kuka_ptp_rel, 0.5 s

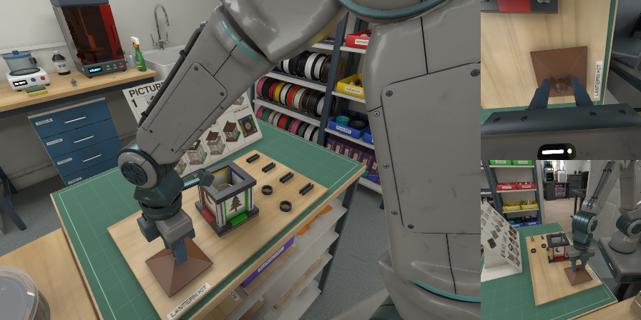R joints -11 17 28 123 -12 42 120, 388 232 61, 1 0 -100, -96 -29 -1, 38. Torso joints 434. Camera 49 236 492, 75 -34 -57, -43 -90 -2

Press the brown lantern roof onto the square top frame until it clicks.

PTP_REL {A1 -0.04, A2 0.01, A3 -0.02, A4 -0.05, A5 -0.01, A6 0.07, A7 0.01}
GRIP(0.0)
